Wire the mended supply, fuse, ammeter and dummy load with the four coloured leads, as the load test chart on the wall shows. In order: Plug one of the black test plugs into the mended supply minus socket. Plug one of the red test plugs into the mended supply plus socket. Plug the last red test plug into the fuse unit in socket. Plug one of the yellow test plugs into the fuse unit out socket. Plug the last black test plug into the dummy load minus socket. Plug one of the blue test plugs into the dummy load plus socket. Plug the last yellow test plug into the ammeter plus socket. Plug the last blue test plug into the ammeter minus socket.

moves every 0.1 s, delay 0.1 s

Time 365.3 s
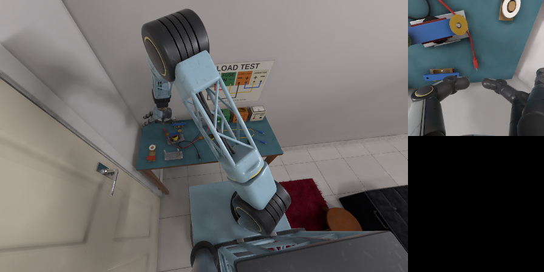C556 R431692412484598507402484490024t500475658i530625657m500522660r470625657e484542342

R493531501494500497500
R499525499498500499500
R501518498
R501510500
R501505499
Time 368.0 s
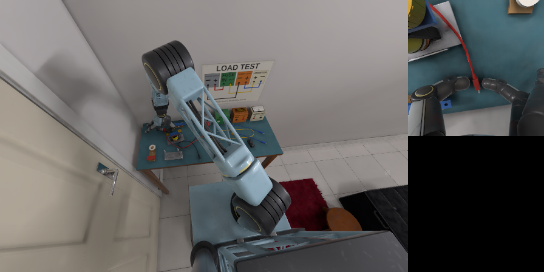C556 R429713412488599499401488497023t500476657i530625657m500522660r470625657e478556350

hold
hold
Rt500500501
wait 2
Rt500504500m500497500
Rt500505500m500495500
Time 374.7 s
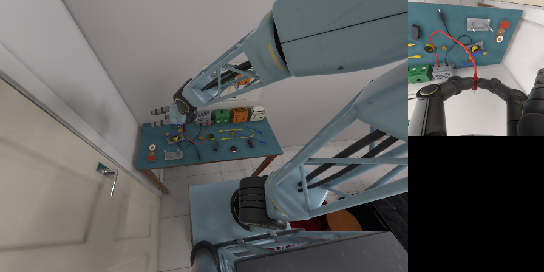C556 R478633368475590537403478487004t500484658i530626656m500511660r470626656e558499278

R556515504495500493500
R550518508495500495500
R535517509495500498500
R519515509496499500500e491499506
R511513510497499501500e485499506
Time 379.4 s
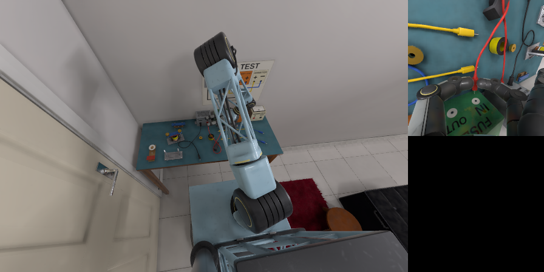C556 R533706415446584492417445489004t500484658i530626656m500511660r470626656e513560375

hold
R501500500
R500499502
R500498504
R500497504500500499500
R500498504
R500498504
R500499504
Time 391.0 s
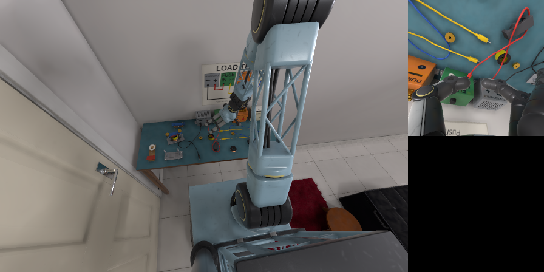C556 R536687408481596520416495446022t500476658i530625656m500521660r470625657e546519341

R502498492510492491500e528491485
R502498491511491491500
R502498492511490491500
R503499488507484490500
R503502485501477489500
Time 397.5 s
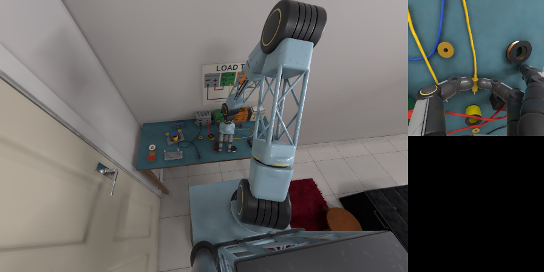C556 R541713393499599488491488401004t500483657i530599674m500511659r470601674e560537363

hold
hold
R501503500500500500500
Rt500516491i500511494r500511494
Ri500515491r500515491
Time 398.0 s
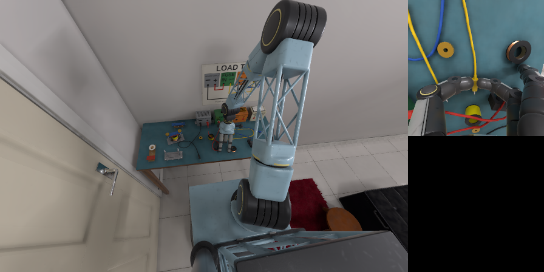C556 R541713393499599488491487401004t500483658i530598675m500511659r470598675e560537363

Ri500515491r500514491
Ri500514490r500514490
Ri500513490r500513490
Ri500511491
Ri500507494r500507494
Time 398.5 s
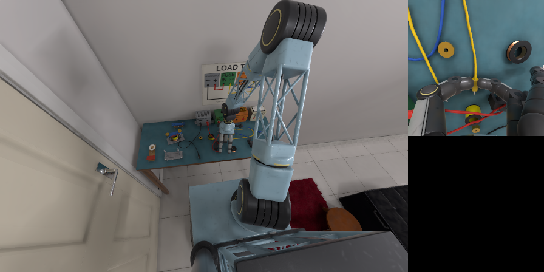C556 R541713393499599488491488401004t500484658i530621660m500511659r470621660e560537363

Ri500504497
hold
hold
R501495499500502500500
R501486499500505500500
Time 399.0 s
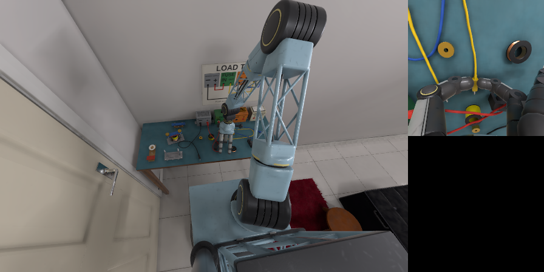C556 R541712393499599488491488401004t500484658i530626655m500511660r470626656e560537362

R502474498500507500500
R505466497501508500500
R511462495502509499500
R518461491503509499500
R528460487504508498500
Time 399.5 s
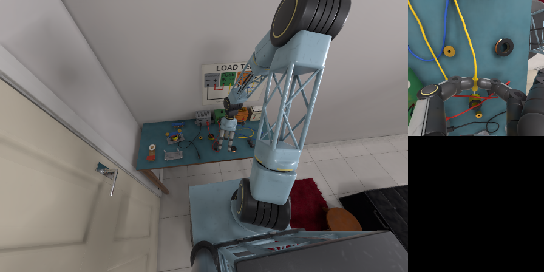C556 R544697391498600490477490403004t500484658i530626656m500511660r470626656e562524348

R536459484506507497500
R539458482507507497500
R539458481507508497500
R540459481507508497500
R540459482507507496500
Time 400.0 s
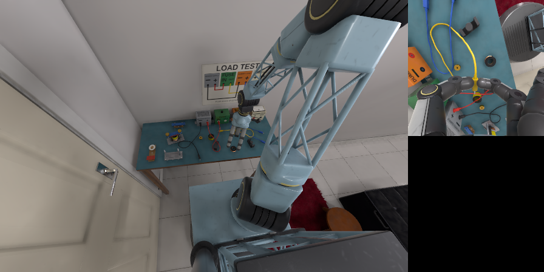C556 R561676384502600502464503407004t500484658i530626656m500511660r470626656e563508319

R540459482506507496500
R540459481506507496500
R540459481507507497500
R540459482507507497500
R540459482507508496500
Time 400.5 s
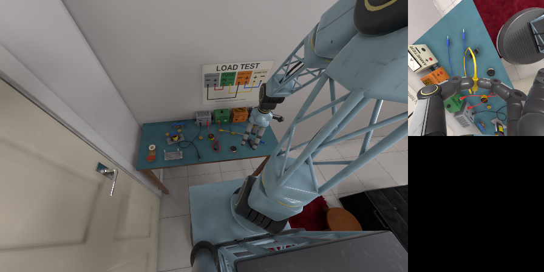C556 R581655375508599514454516413004t500484658i530626656m500511660r470626656e555499289

R539459482507508496500
R539459482507508496500
R540459482507507496500
R541459482506507496500
R540459482507508497500e484503460
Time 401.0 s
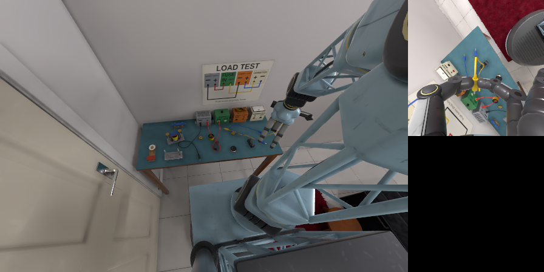C556 R600633366517595525445530422004t500484658i530626656m500511660r470626656e543498266

R538458483508509497500e488504460
R532462488508509498500e490505465
R505482502507510502500
R475505519506510506500
R457519529506509508500
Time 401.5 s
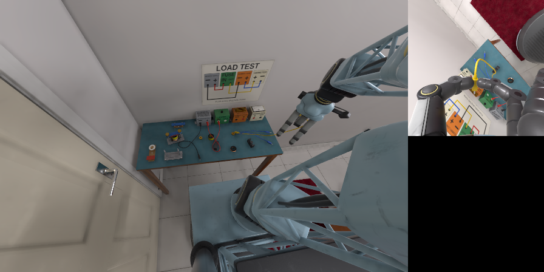C556 R611617362521592534433539437004t500484658i530626656m500511660r470626656e539500255

R453523530505508509500
R454524528505508509500
R454525529505507510500
R453525529505507510500
R453524528505507510500
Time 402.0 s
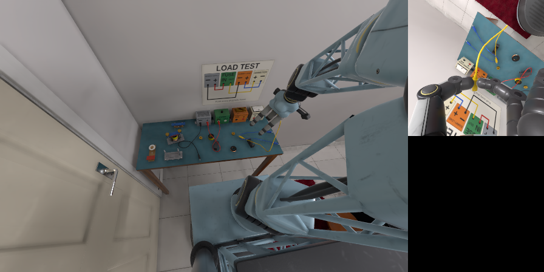C556 R587628377514591539420533451004t500484658i530626656m500511660r470626656e544499264

R453524529505507510500
R453524529505506510500
R454525529505506510500
R456526528503507510500
R464532525498506513500
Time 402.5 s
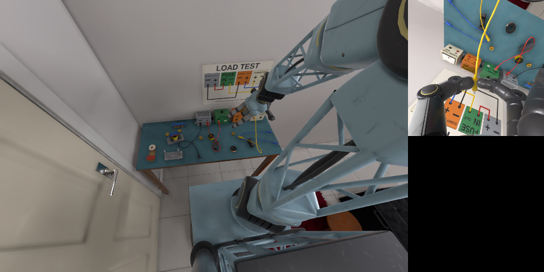C556 R564639392505589545410523464004t500484658i530626656m500511660r470626656e549498281

R473537523492505515500
R482540519488503517500
R488539516486502517500
R493538513485502516500
R495537512485502516500
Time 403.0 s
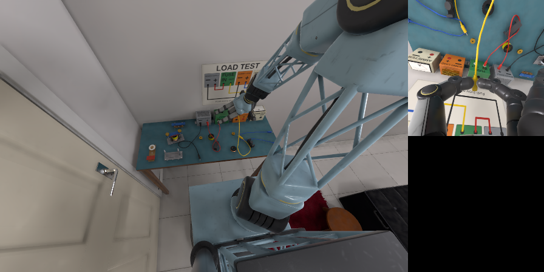C556 R553657402485594529405494470004t500484658i530626656m500511660r470626656e562505311

R495537512485502516500
R495537511485502515500
R496537511486502515500
R495537511486502515500
R496537511487502514500
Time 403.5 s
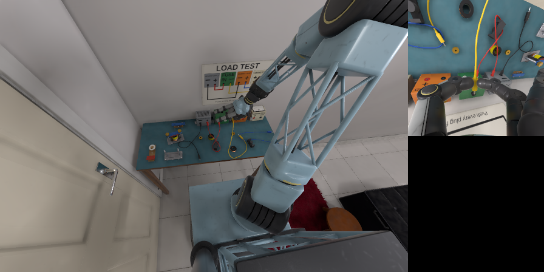C556 R549676407462592506409463480004t500484658i530626656m500511660r470626656e579521338

R496536511488502512500
R497534511491501509500
R498531510495501506500
R499529509498501504500
R499528509499501502500
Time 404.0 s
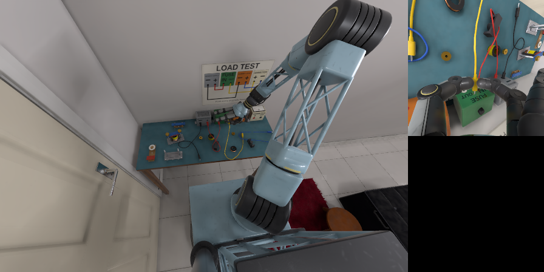C556 R547692412447585492416447489004t500484658i530626656m500511660r470626656e589539356

R499528509
R500525508
R500520506
R501513504
R500507502
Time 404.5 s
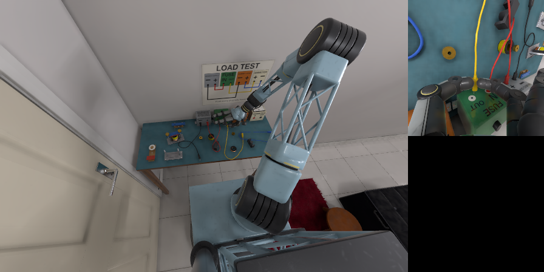C556 R546704417446584491417445490004t500484658i530626656m500511660r470626656e592549363

hold
R501500499
hold
hold
hold
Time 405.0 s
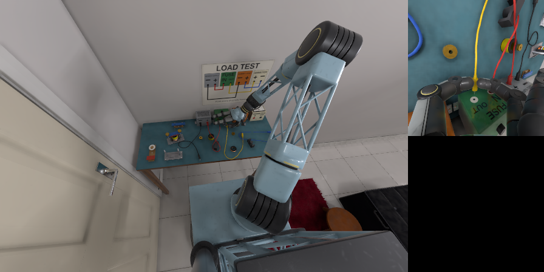C556 R546705417446584492417446490004t500484658i530626656m500511660r470626656e592549364

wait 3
R501500501
R501500503500499500500
R501500504
R501500505
R501500505
R501501504
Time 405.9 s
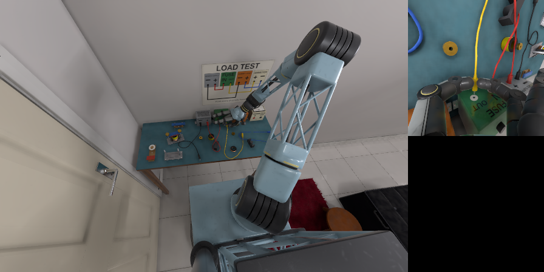C556 R546705419446584491417446489004t500484658i530626656m500511660r470626656e591550364

R501501503
R501501503
R500500503
R500501502
R500500502
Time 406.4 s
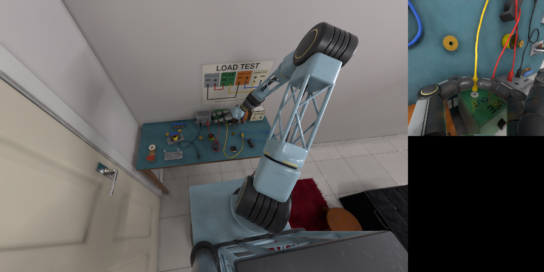C556 R546705420447584491417446489004t500484658i530626656m500511660r470626656e591550365

R501501503
R500501504
R500501503
R500501504
R500501504
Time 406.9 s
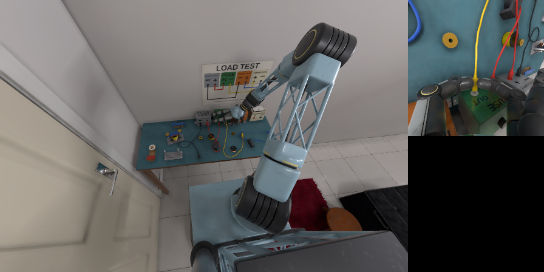C556 R546705422447584491417446489004t500484658i530626656m500511660r470626656e591551366

R500501504
R500501504
R500501504
R501501499
R501500499
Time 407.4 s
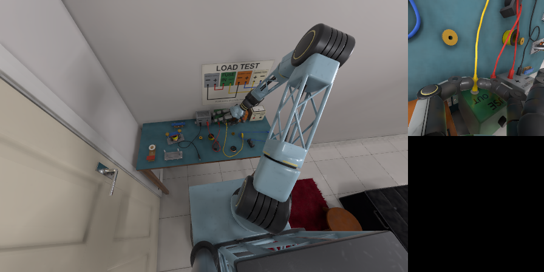C556 R545705423446584491417446489004t500484658i530626656m500511660r470626656e591551366

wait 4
R500501501
hold
hold
Rt500512493i500501499m500481489
R501501500t500504498i500500499m500493497
